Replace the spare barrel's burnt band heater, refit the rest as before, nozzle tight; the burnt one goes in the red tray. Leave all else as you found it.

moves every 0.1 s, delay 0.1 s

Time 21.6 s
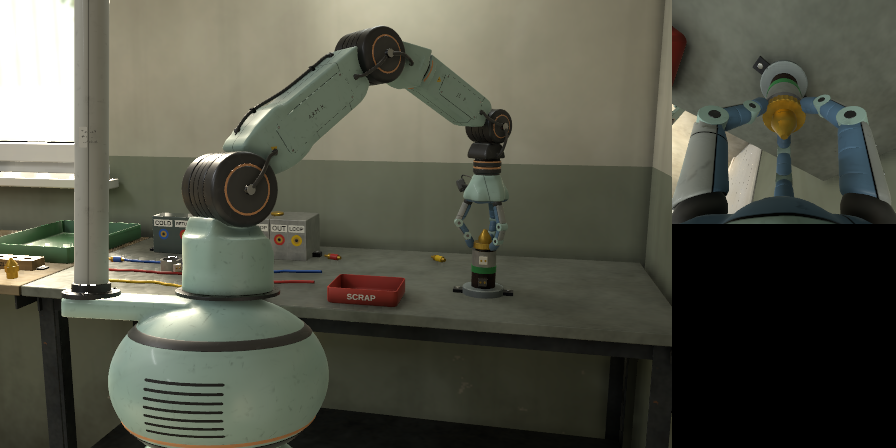C510 R582577628500600500600500507041t500472646i525514646m475514646e517482580

R501499500500447500500
R501499500500446500500
R501499500501447500500
R501499500501447500500
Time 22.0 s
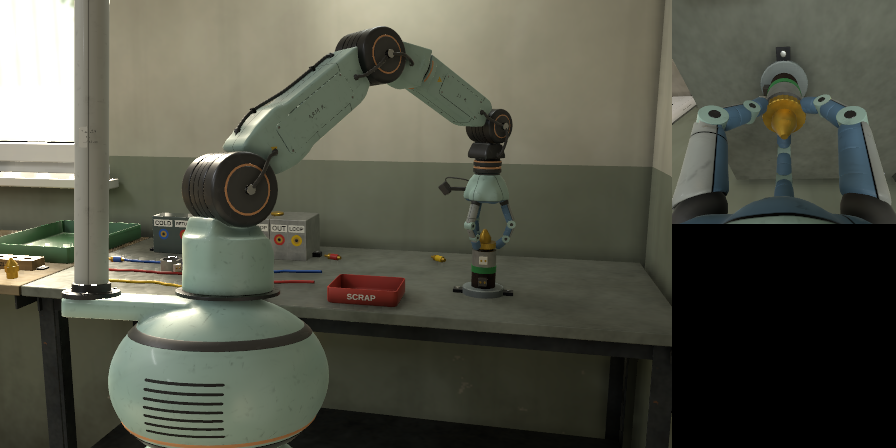C510 R582577627500600500556500583041t500472646i525514646m475515646e517482580

R501499500500446500500
R501499500500446499500
R501499501500447499500
R501498501500446500500
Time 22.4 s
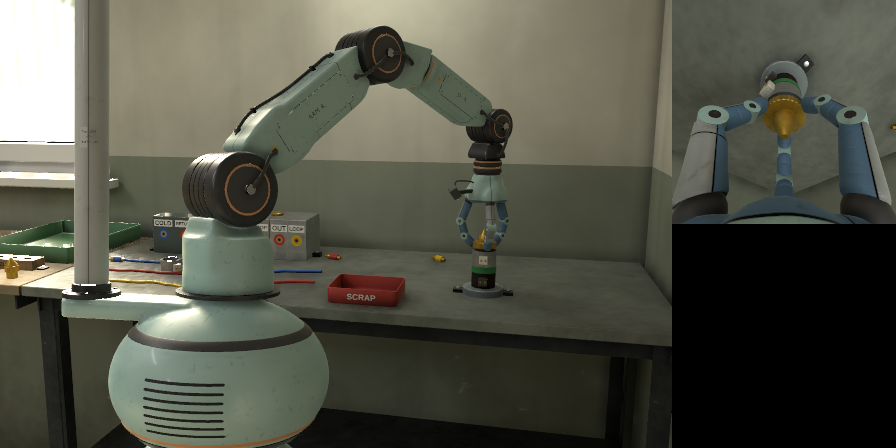C510 R582577627500600500479500598041t500472646i525514646m475515646e517481580

R501498501500445500500
R500498501500446500500
R500497501500447500500
R500497500501446500500
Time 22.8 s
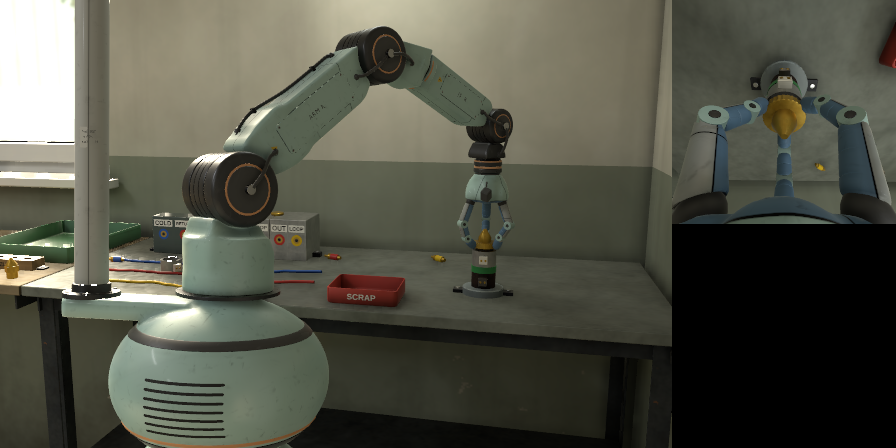C510 R582577627500600499419500559041t500472646i525514646m475515646e517482580

R500497500501447500500
R500496500500447499500
R500496500500450499500
R500496500500470500500
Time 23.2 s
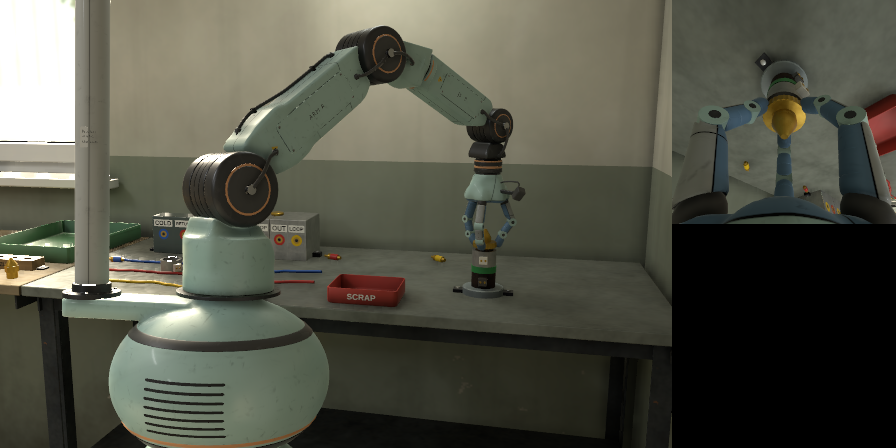C510 R582576627500600500403500475041t500472646i525514646m475515646e517481580

R500496500500488500500
hold
hold
R500497500500502500500t500520491i475485486m525484486
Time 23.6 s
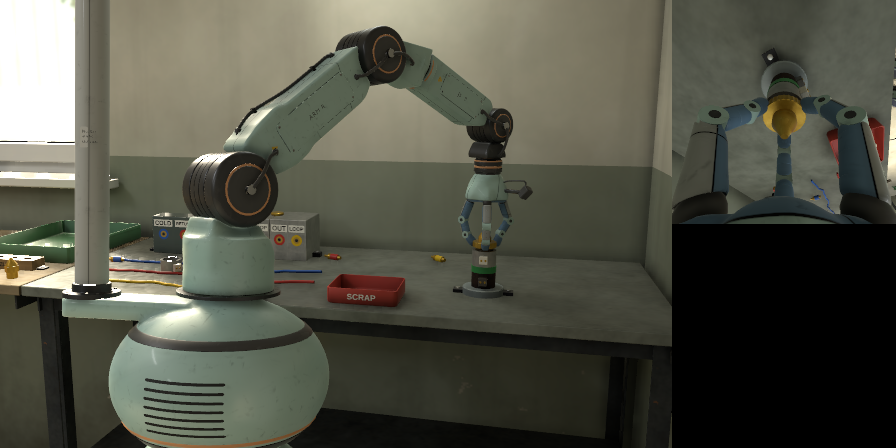C510 R582576627500600500406500465041t500472646i525515646m475515646e517482580

R500497500500503500500t500507498i491494497m509494497
R500498500500504500500t500499500i501501500m499500500
R500499500500508500500t500497500i502502500m497501500
R500500500500525500500t500495500i503503500m496501500
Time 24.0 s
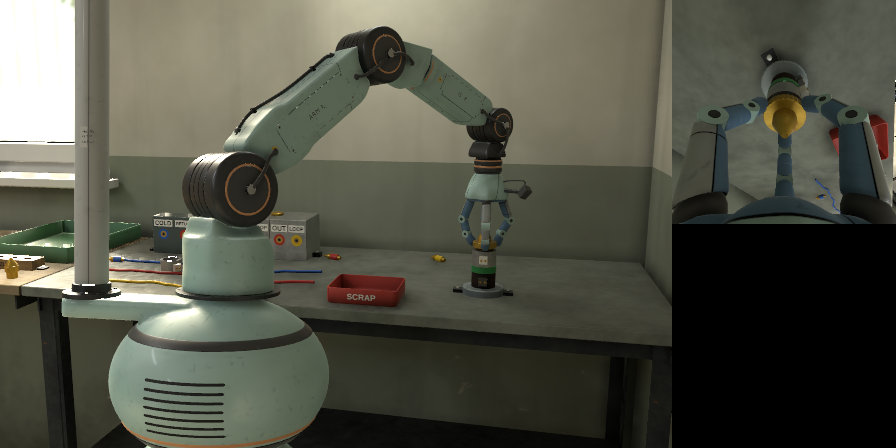C510 R582576628500600500405500470045t500471646i527515647m474516646e517482580

R499501500500544500500t500494500i504503500m495502500
R499501499500553500500
R500501500500554500500
R500500500500554501500t500499500
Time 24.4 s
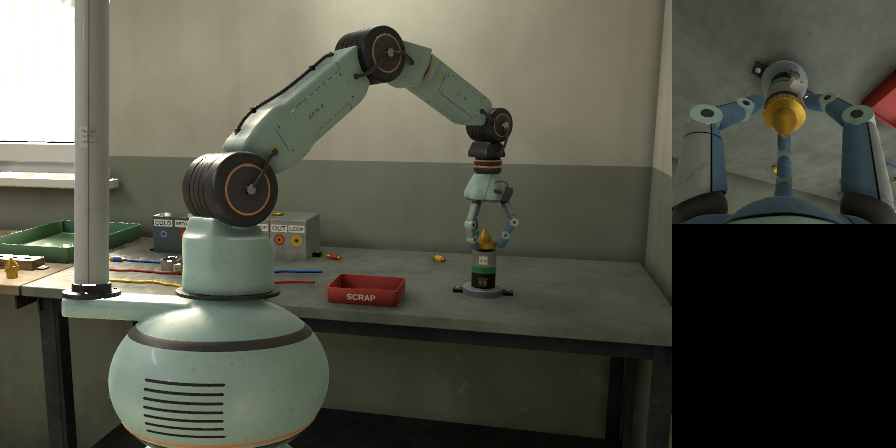C510 R582576627500600500406500534056t500465646i531518647m469518646e517481580

R500500500500553501500
R500500500500553500500
R500500500500552500500
R500500500500554500500
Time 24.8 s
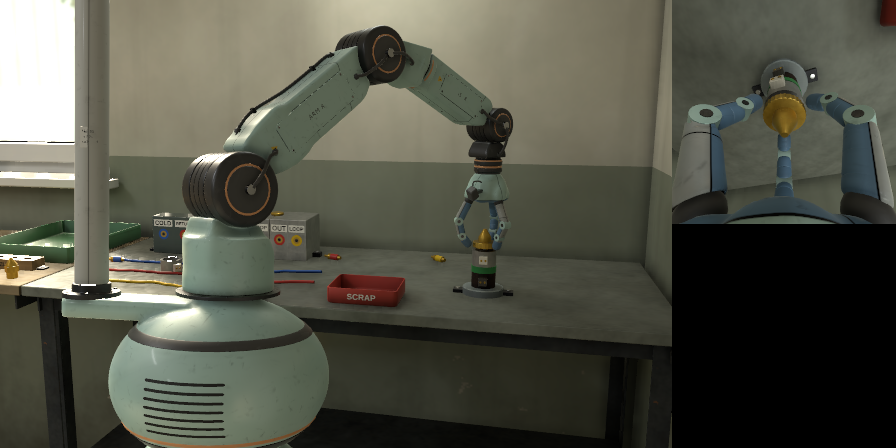C510 R582576628500600500460500591057t500464646i531518647m468519646e517481580

R500500500500554500500
R500500500500554501500
R500500500500554501500
R500500500500553500500
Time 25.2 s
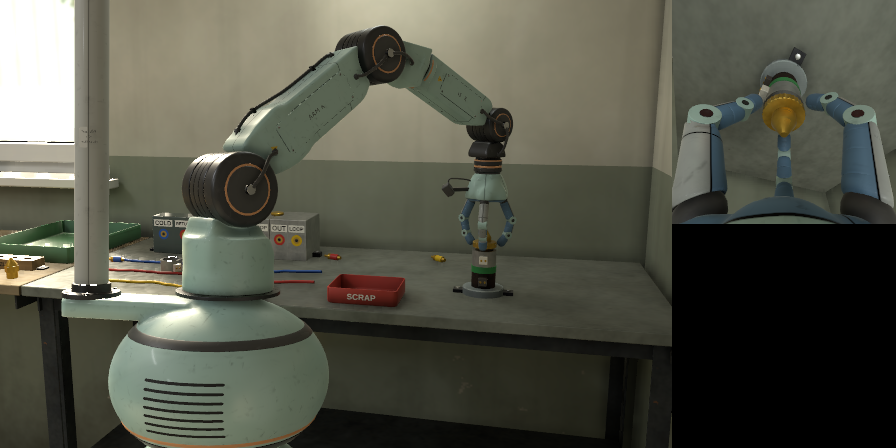C510 R582576627500600500539500592057t500464646i532518647m468519646e517482580

R500500500500554500500
R500500500500553500500
R500500500500554500500
R500500500500554500500
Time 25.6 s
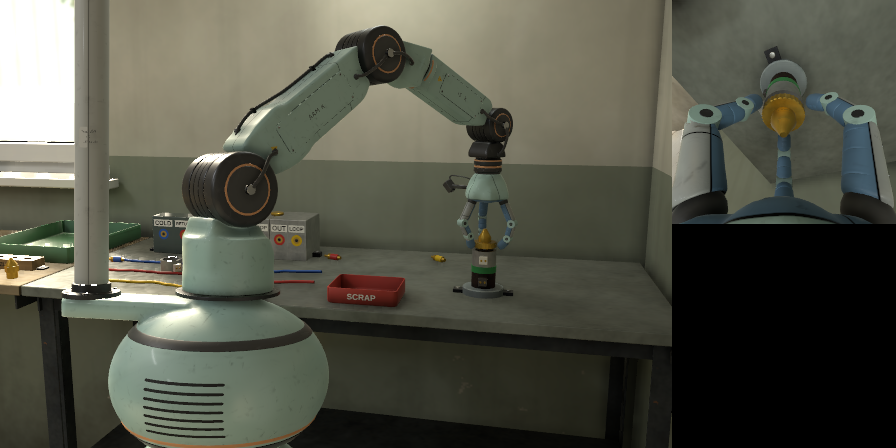C510 R582576627500600500594500534057t500464646i532518647m468519646e517482580

R500500500500553500500
R500500500500553501500
R500500500500553500500
R500500500500554500500
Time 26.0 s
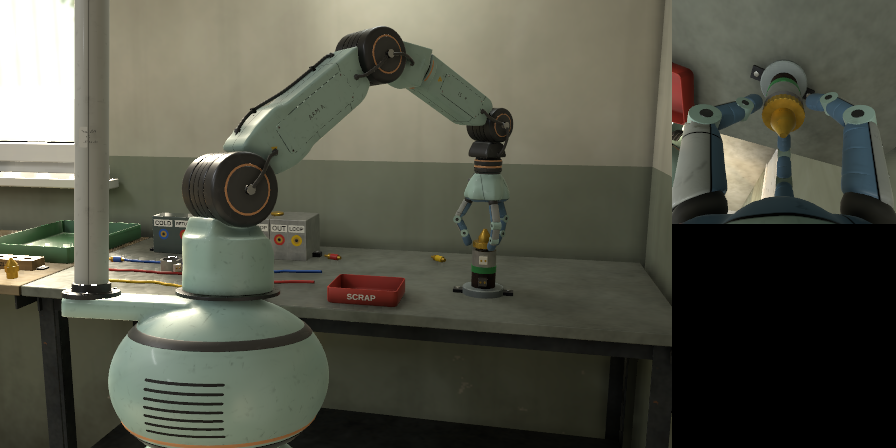C510 R582576627500600500584500446057t500464646i532518647m468519646e517482580

R499500500500553500500
R500500500500552500500
R500500500500553500500
R500500500500554500500
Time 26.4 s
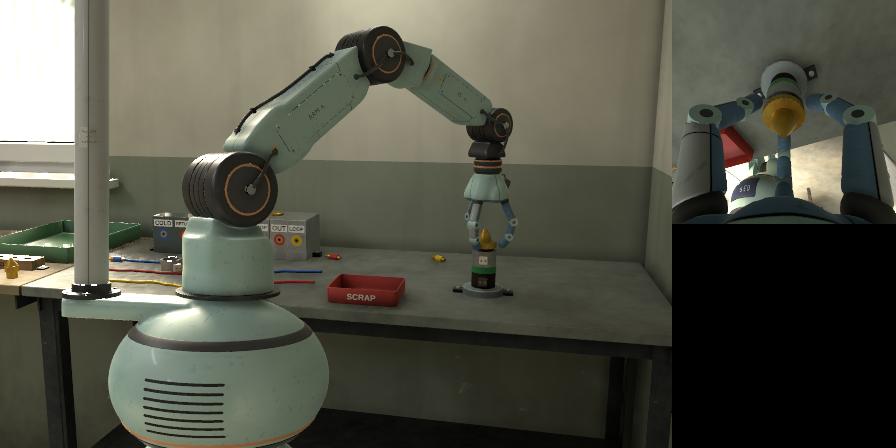C510 R582576627500600500519500402057t500464646i532518647m468519646e517482580

R500500500500554500500
R500500500500553500500
R500500500500549500500
R500500500500530500500
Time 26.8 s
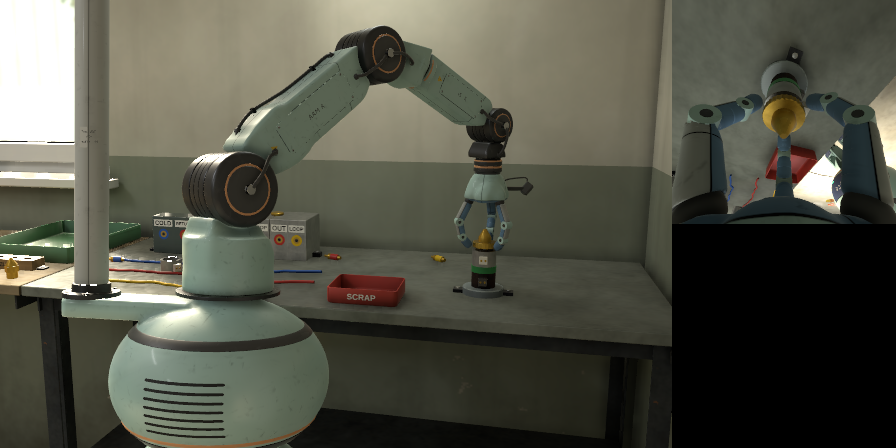C510 R582576627500600500451500413057t500464646i532518647m468519646e517481580

R500500500500511500500
hold
hold
R500500500500498500500t500505500i495497500m505497500
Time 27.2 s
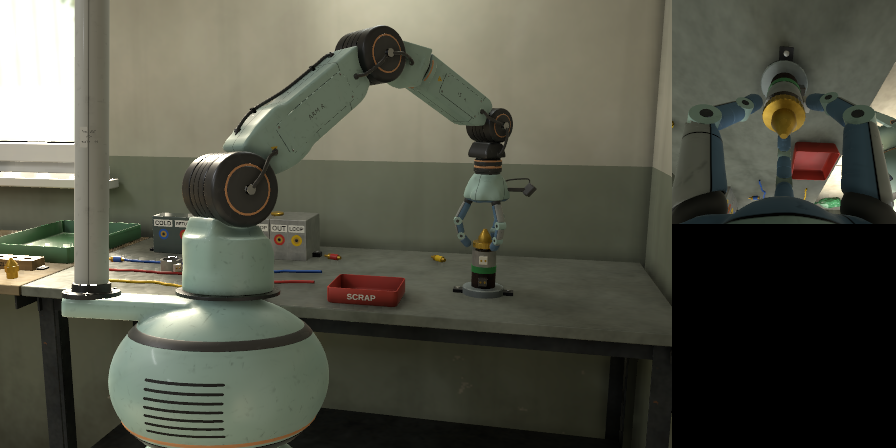C510 R582576627500600500436500423057t500464646i532518647m468519646e517481580

R500500500500497500500t500511500i490494500m510494500
R500500500500496500500t500511500i490494500m510494500
R500500500500492500500t500502500i496497499m504498499
R500500500500475500500t500512495i484490492m516491492
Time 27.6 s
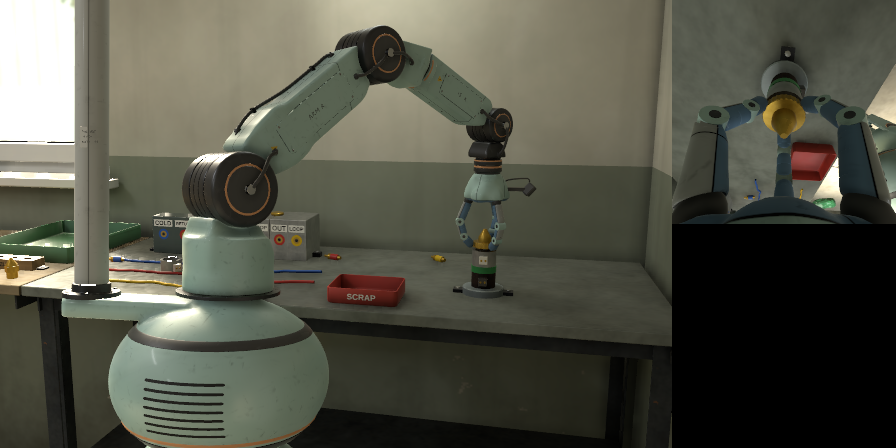C510 R582576627500600500440500420044t500470647i526515648m473515647e517481580

R500500500500456500500t500523489i472483483m529483483
R500500500500448500500t500527486i467481478m534481478
R500499500500446500500i468481479m533481479
R500499500500446500500
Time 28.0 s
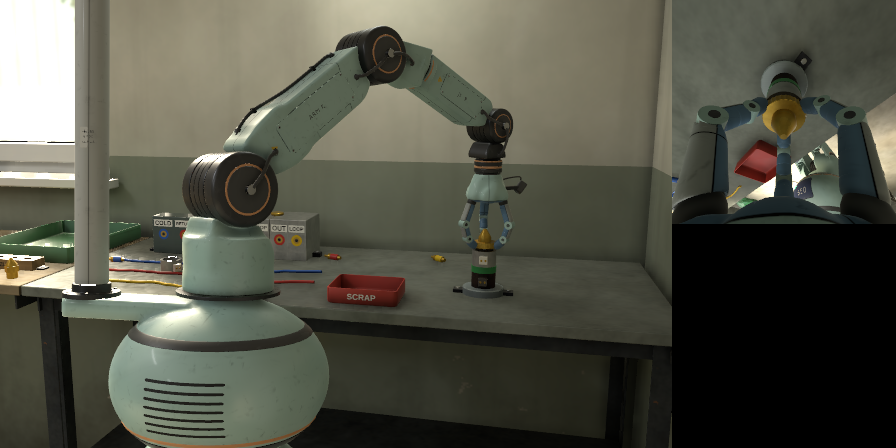C510 R582577628500600500500500400041t500472646i524515646m475514646e517482580

R500499500500446500500
R500499500500446500500
R500499499501446500500
R500499499501446500500
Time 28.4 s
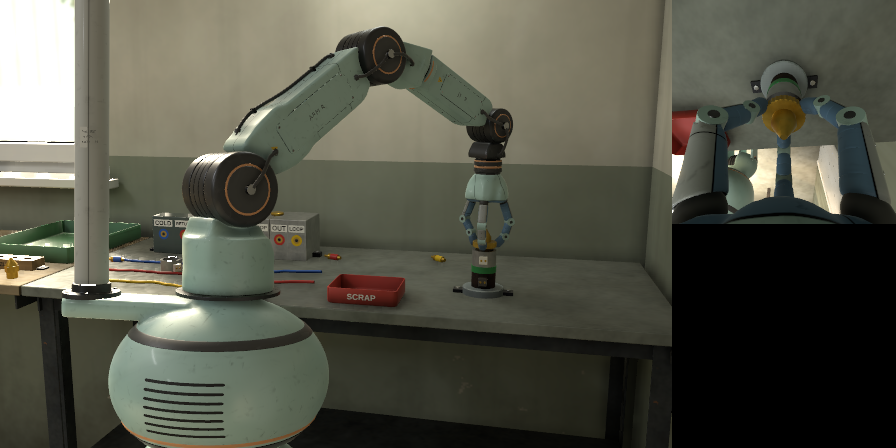C510 R582576628500600500574500432041t500472646i524515646m475514646e517482580

R500499500500447499500
R500499500500447499500
R500498500500446500500
R501499500500447500500
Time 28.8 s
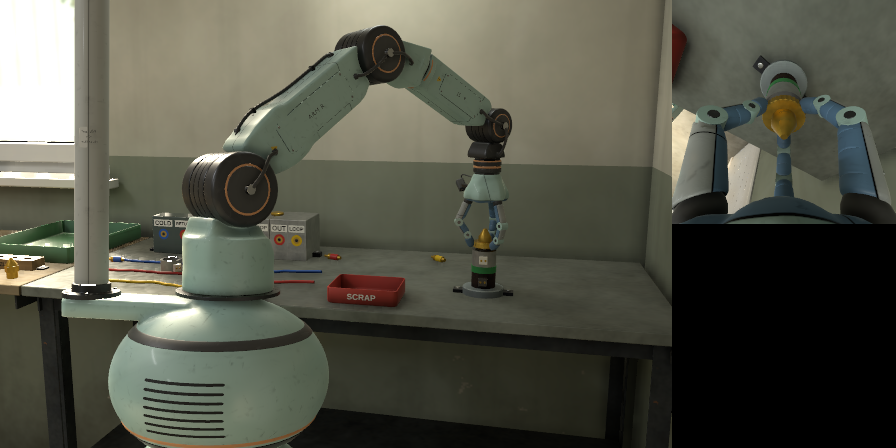C510 R582576628500600500599500517041t500472645i524514646m475514646e517481580

R501499500500446500500
R500498500500446500500
R500499500500447500500
R501499500501446500500
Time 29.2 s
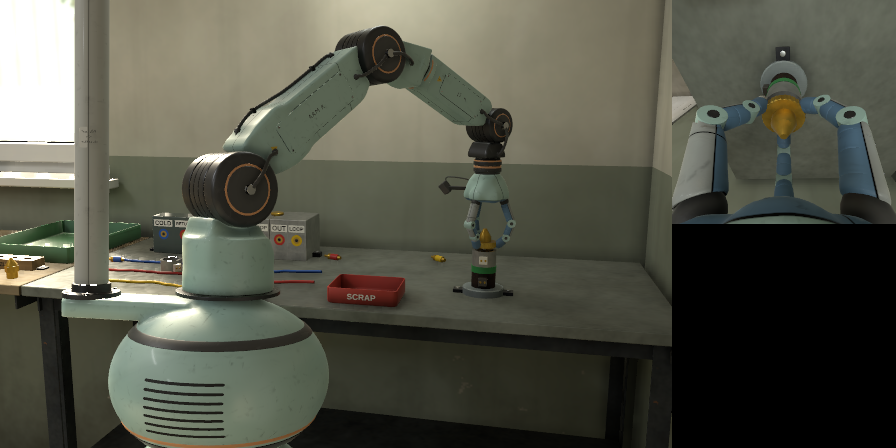C510 R582576628500600500564500577041t500472646i524514646m475514646e517482580

R501499500501446500500
R501499500500446499500
R500499500500446499500
R500498500500445500500
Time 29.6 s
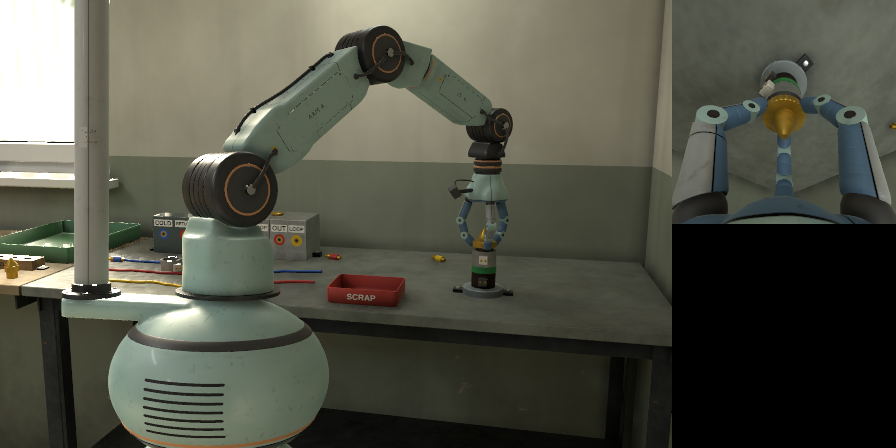C510 R582576627500600500477500597041t500472645i524514646m475514646e517481580

R501498500500447500500
R501498500500446500500
R500497500500446499500
R500497500500446499500
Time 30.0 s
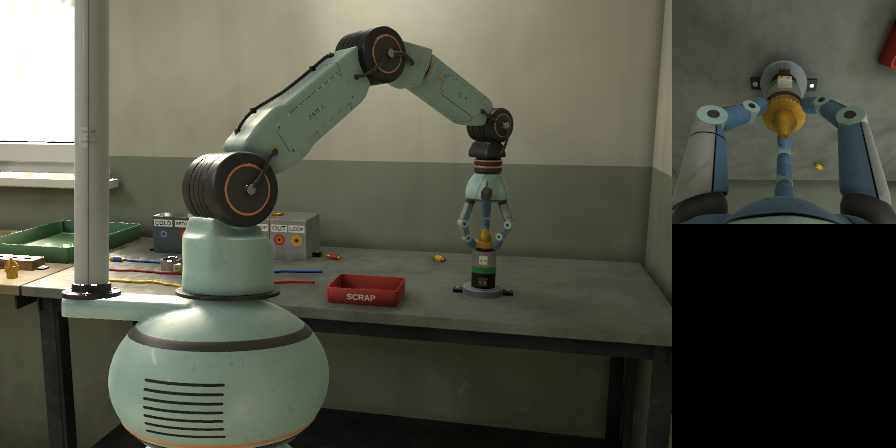C510 R582576627500600500413500550041t500472645i524514646m475515646e517481580

R500496500500447500500
R500496500500446500500
R500496500501450500500
R500496500501469500500
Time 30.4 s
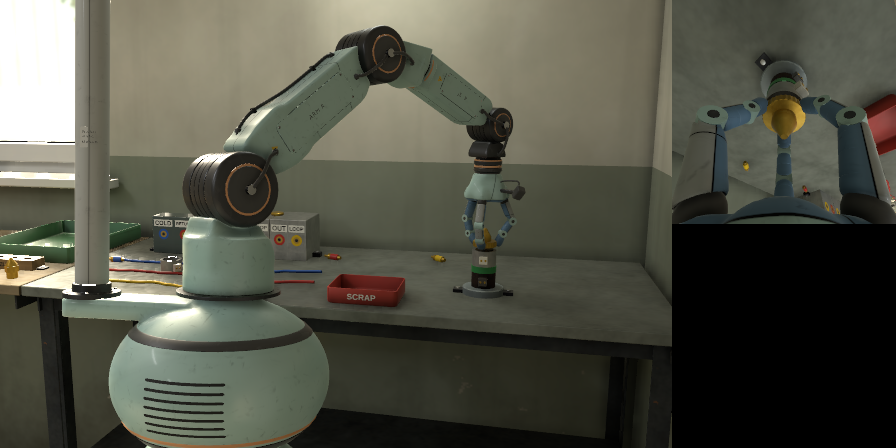C510 R582576627500600500404500473041t500472645i524514646m475515646e517481580

R500496500500489500500
hold
hold
R500497500500502499500t500520491i475485486m525485486
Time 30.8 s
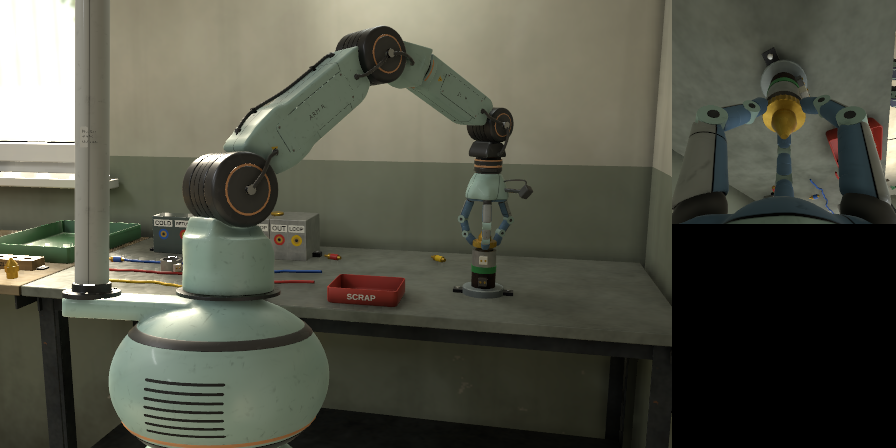C510 R582576627500600500407499464041t500472645i524514646m475515646e517482580

R500497500500503499500t500507498i491494497m509495497
R500497500500504500500t500499500i501501500m499500500
R500497500501508500500t500497500i502502500m497501500
R500498500501525500500t500495500i503503500m496501500
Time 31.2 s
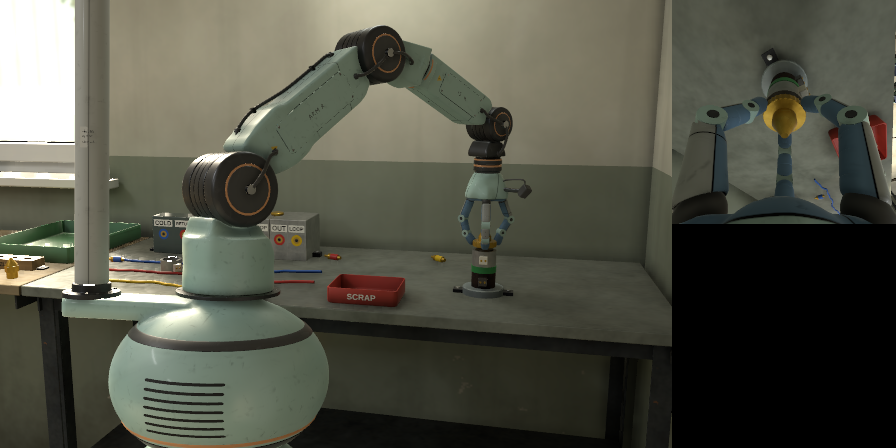C510 R582576628500600500405500469045t500470646i527515647m474516646e517481580

R499500500500544501500t500496500
R500501500499552501500t500498500i502502500
R500501500499553500500t500498500i502501500m498501500
R499501499500553500500i502501500
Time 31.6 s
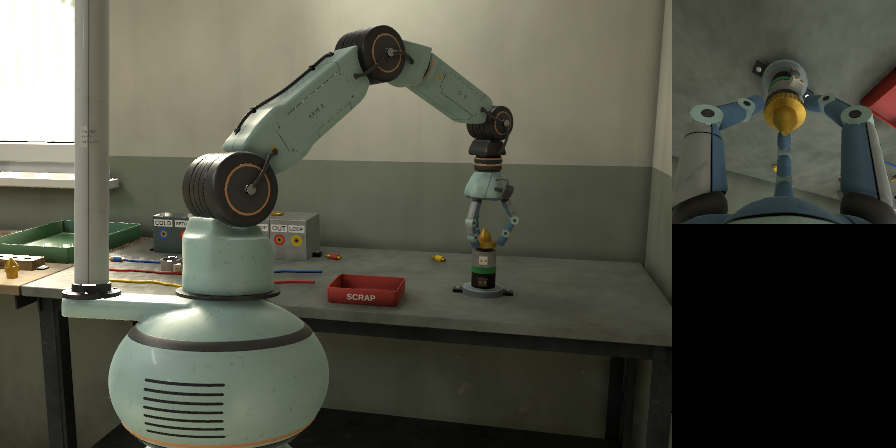C510 R582575628500600500406500533052t500466646i529518647m471517646e517481580

R499500499500554501500t500498501m498501500
R500500500500554501500
R501500501500553500500i501500500
R500500500500554500500
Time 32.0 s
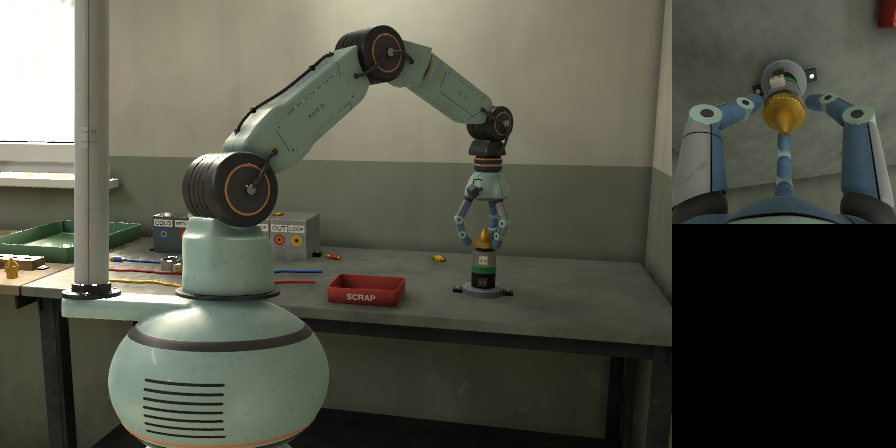C510 R582575627500600500460500591056t500464647i531518647m469518646e517481580

R500500500500553500500
R500500500500554500500
R500500500500553500500
R500500500500552501500
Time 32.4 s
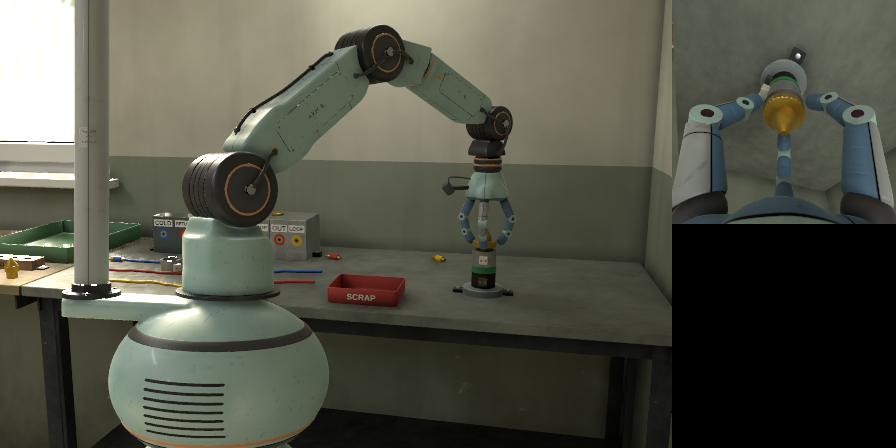C510 R582575627500600500539500592057t500464647i532518647m469518646e517481580

R500500500500553501500
R500500500500553500500
R500500500500554500500
R500500500500554500500
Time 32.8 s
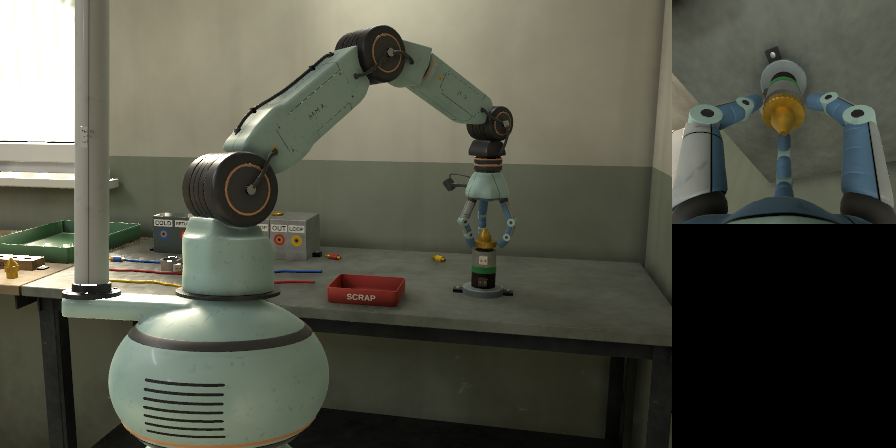C510 R582575627500600500593500536057t500464647i532518647m469518646e517481580

R500500500500553500500
R500500500500554500500
R500500500500554500500
R500500500500553500500
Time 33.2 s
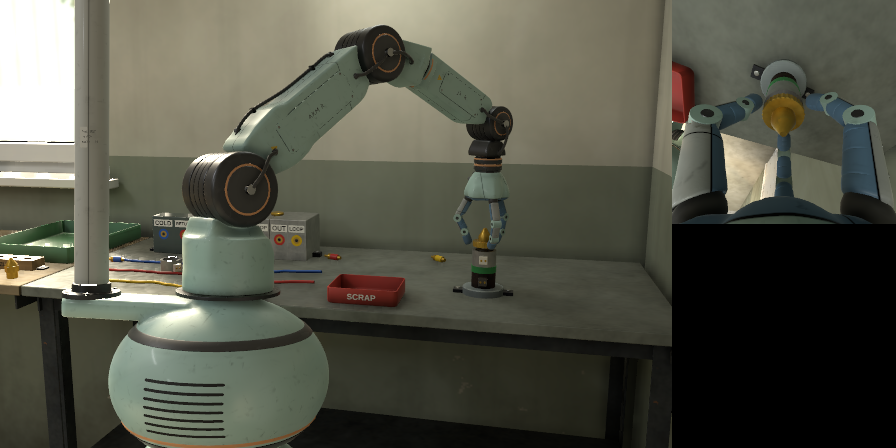C510 R582575627500600500590500456057t500464647i532518647m469518646e517481580

R500500500500553500500
R500500500500554500500
R500500500500553500500
R500500500500553500500
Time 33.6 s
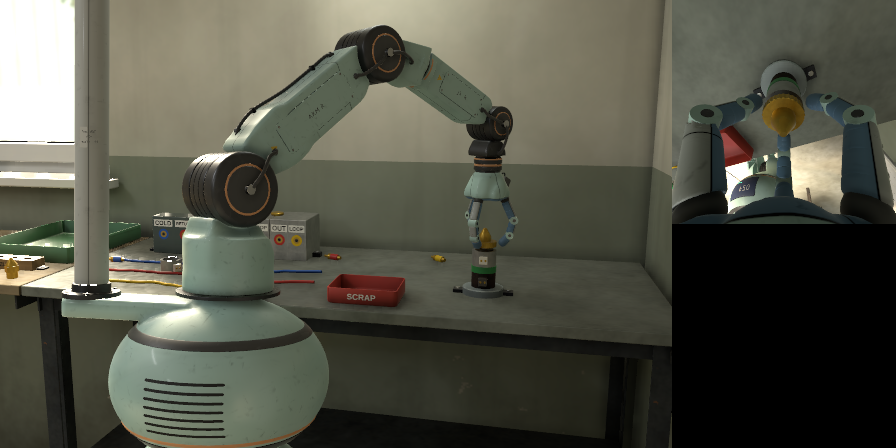C510 R582575627500600500521500402057t500464647i532518647m469518646e517481580

R500500500500554500500
R500500500500554500500
R500499500500550500500
R500499500500532500500
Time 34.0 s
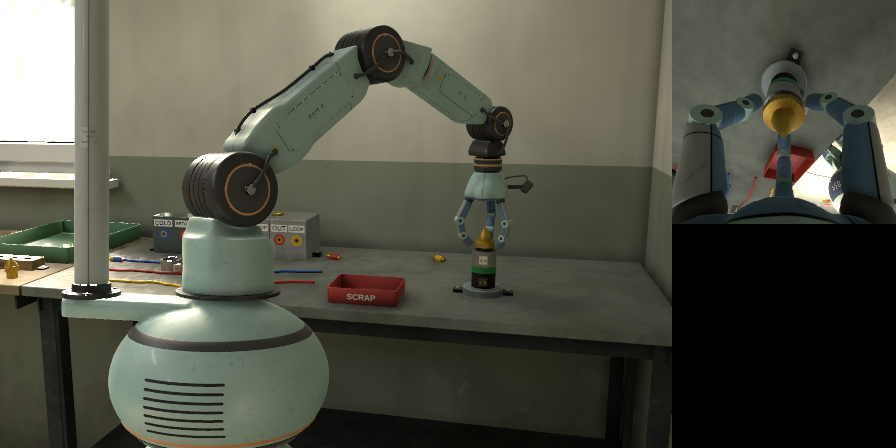C510 R582575627500600500445500417057t500464647i532518647m469518646e517481580

hold
hold
hold
R500500500500499500500t500512500i490494500m510494500
R500500500500498500500
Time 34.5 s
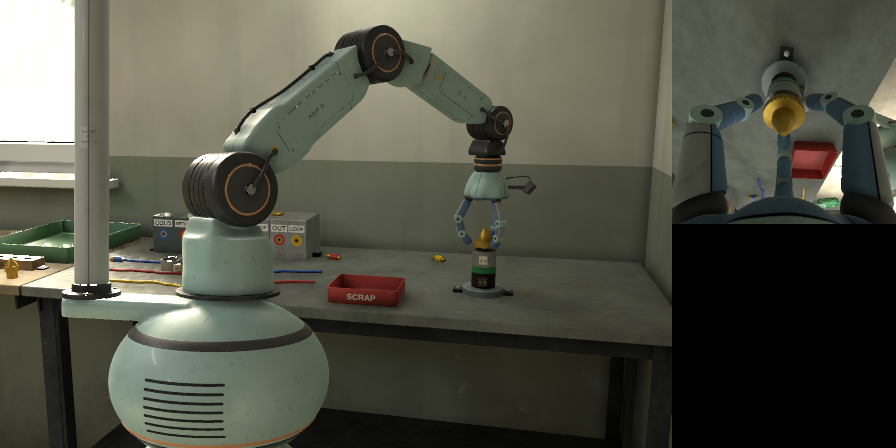C510 R582575627500600500437500422056t500464647i531518647m469518646e517481580

R500500500500496500500t500505500i493496500m507496500
R500501500500492500500t500507497i491495496m509495496
R500501500500475500500t500518491i478487488m523487488
R500500500500456500500t500528486i468481479m533481479
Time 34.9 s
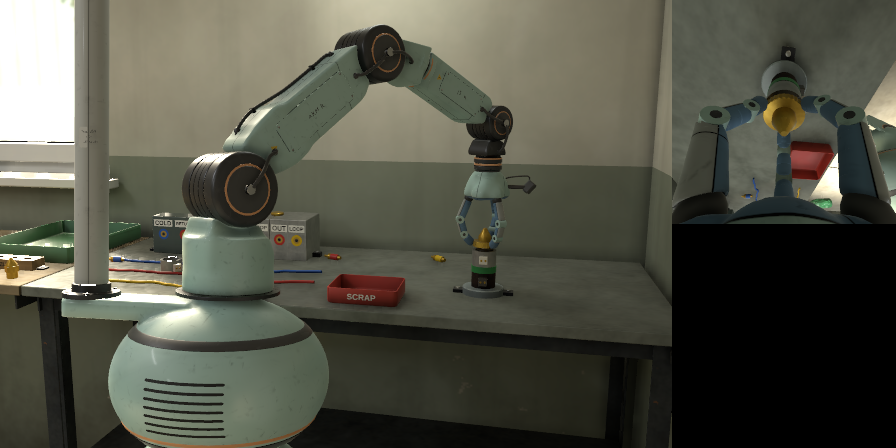C510 R582575627500600500442500418044t500471647i526515647m473515647e517481580

R500500500500448500500t500527486i468481479m533481479
R500499500500447500500
R500499500500446500500
R500499499500446500500
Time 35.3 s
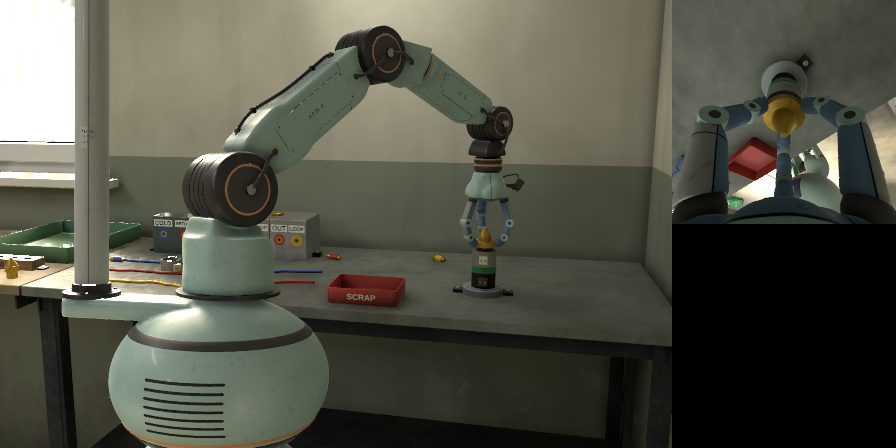C510 R582575628500600500510500401041t500472646i524514646m474514646e517481580

R500499499501447500500
R500499499501447500500
R500499499500446500500
R500499500500447499500
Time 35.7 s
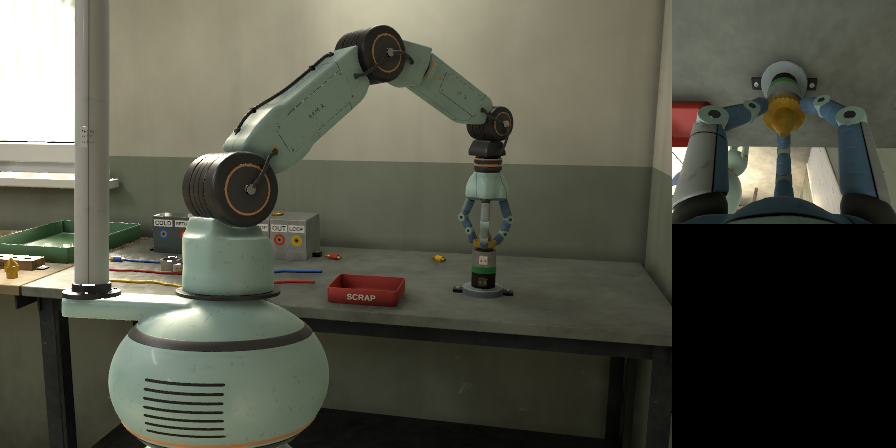C510 R582575628500600500580500440041t500472646i524514646m475514646e517481580

R500499500500446499500
R500499499500446500500
R501499500500447500500
R501499500500447500500
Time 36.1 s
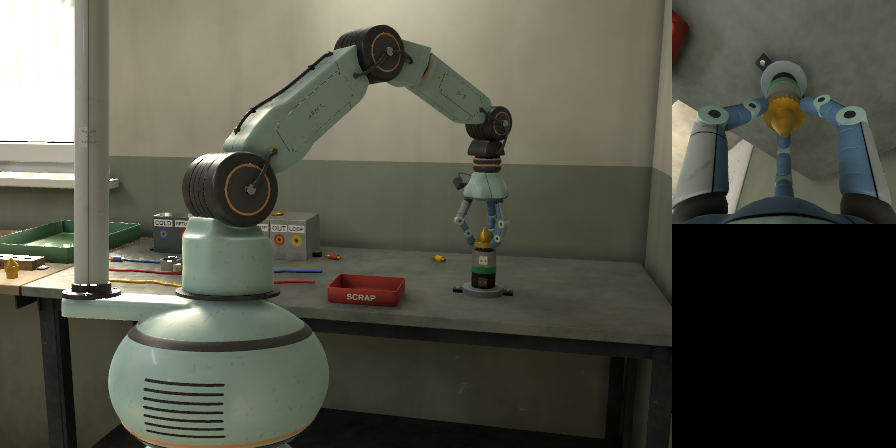C510 R582575628500600500599500515041t500472646i525514646m475514646e516481580

R501499500500446500500
R501499500500447500500
R501499500500446500500
R501498500500447500500
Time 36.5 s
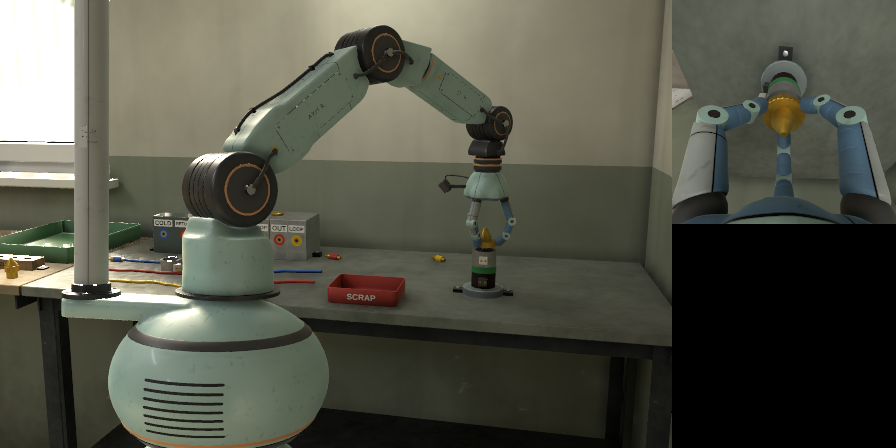C510 R582575627500600500548500588041t500472646i525514646m475514646e517481580

R501498500501447500500
R501498500501446500500
R501497500500446499500
R500497500500447499500
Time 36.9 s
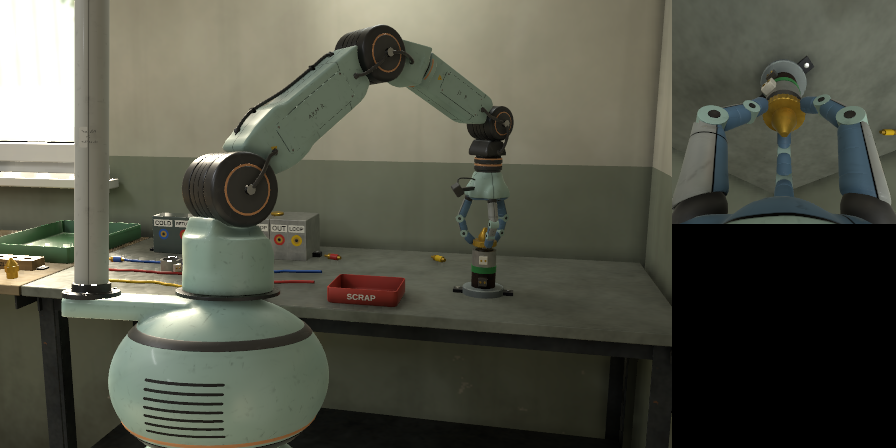C510 R582575627499600500479500598041t500472646i525514646m475515646e517481580

R500498501500446500500
R500498500500451500500
R500499500500469500500
R500499500500489500500
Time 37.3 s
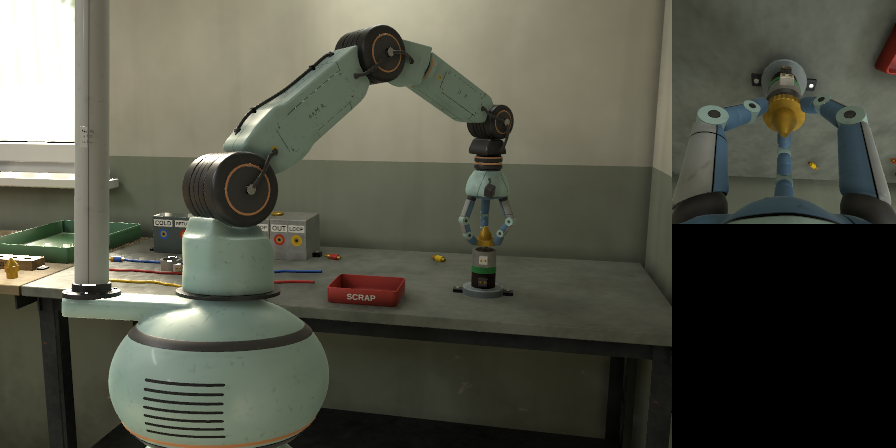C510 R582575628500600500416500555041t500472646i525514646m475515646e517481580

hold
hold
R493488506
R485479513
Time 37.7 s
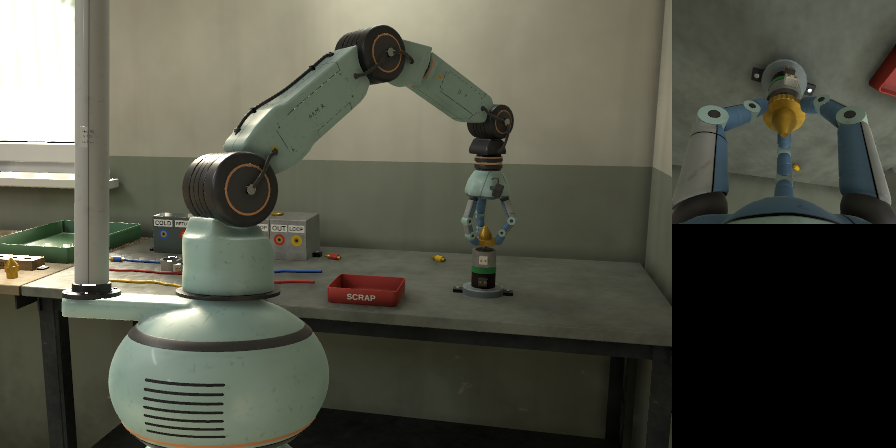C510 R582574628500600500411500546041t500472646i525514646m475515646e517481580

R475483524
R467494533
R463504537
R464513535m531480480
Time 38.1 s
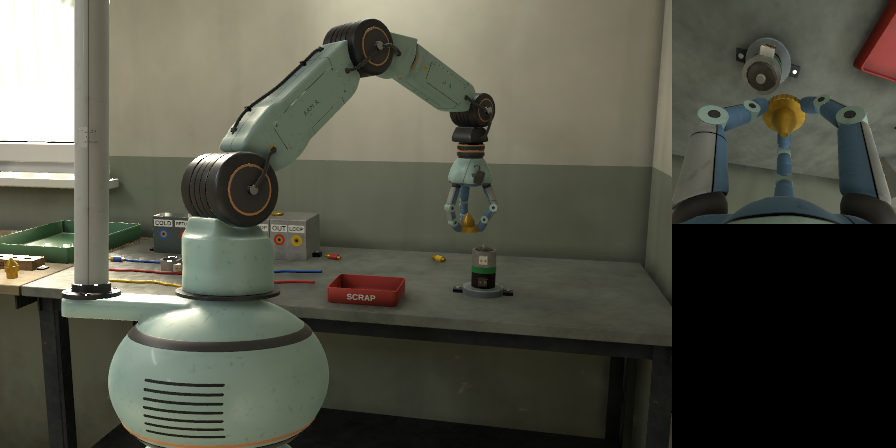C510 R572569637500600500411500546041t500472646i525514646m475515646e510478583

R471526528
R480538520
R489546511
R495549504
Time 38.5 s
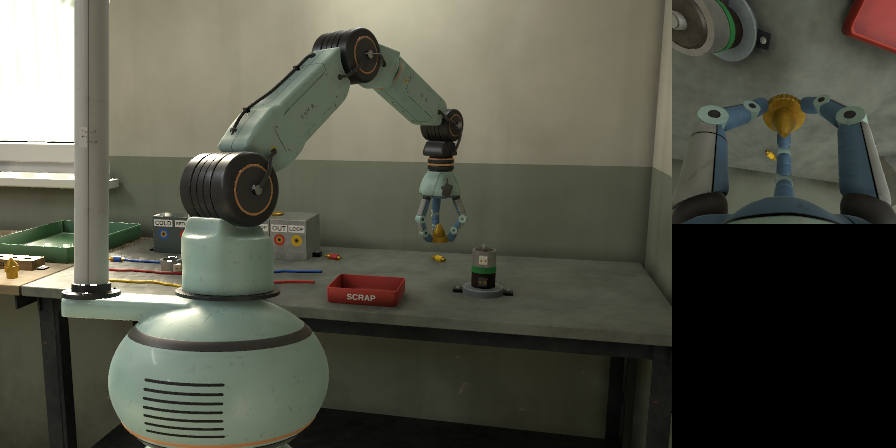C510 R558582650500600499411500546041t500472646i525514646m475514646e507485592

R499540501
R500530500
R500522499
R500514499
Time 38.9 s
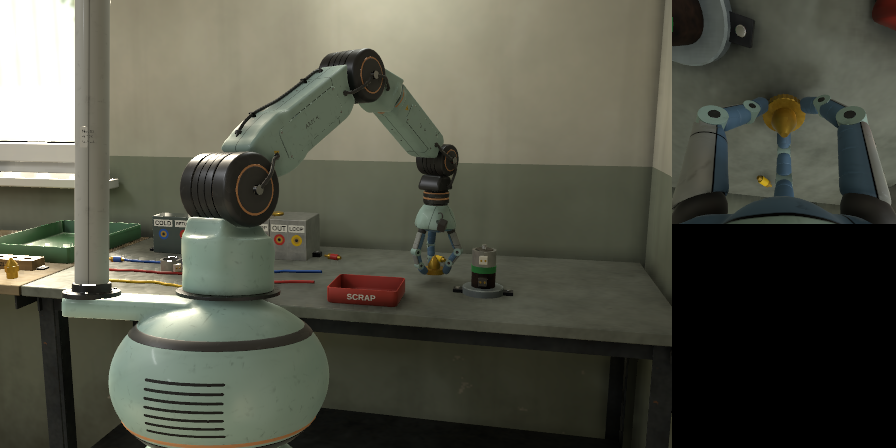C510 R558598651500600500411500546041t500472646i525514646m475514646e509491595

R500507499
R500501500
hold
hold
Rt500514495i482490492m517489492
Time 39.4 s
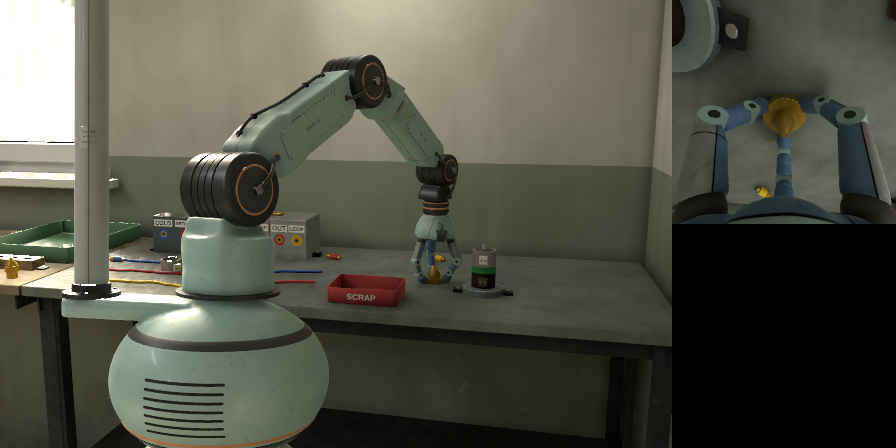C510 R558602651500600500411500546041t500472646i525514646m475514646e510493596

Rt500499500i499500500m501500500
R500499500t500498500i502501500m498501500
R500497500t500496500i503502500m497502500
R500489500t500490500i509505500m492505500
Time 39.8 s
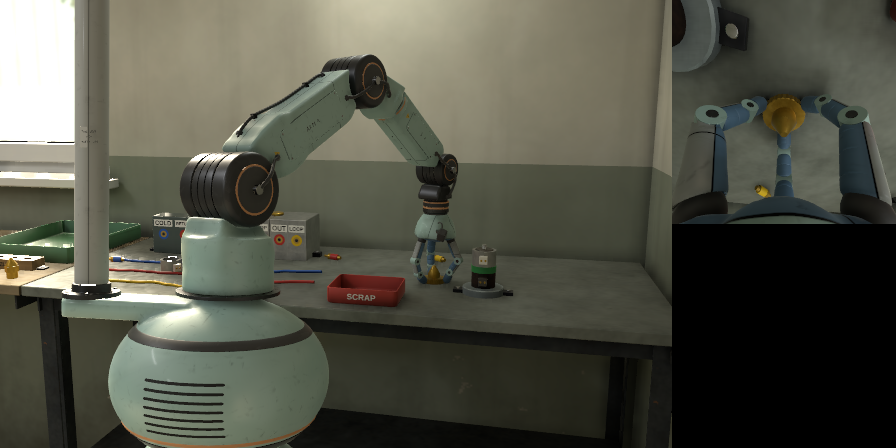C510 R558602651500600500411500546046t500469646i527515646m472516646e509493596

R500479500t500484500i514508500m487508500
R501467498500501500500t500488500i511506500m490506500
R504457496500502500500
R510454490500503500500
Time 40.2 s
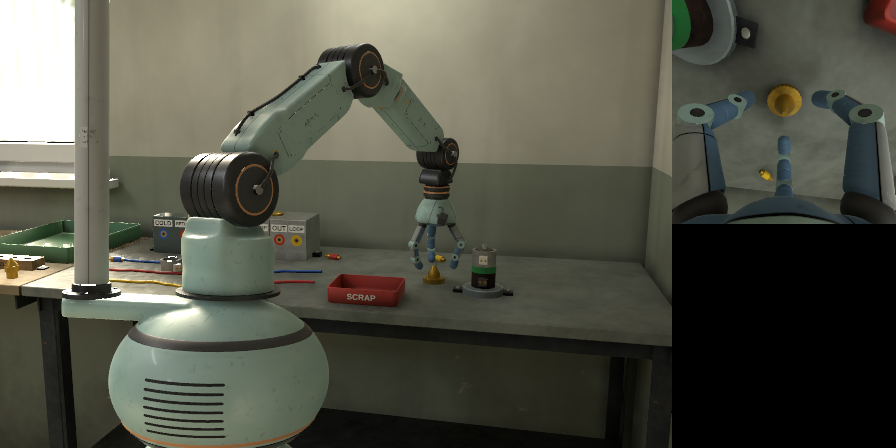C510 R558590650500600500412500547074t500455646i539522646m461522646e508488594

R516457484500505500500
R523466478500507500500
R529474472500509500500
R533484468499511501500
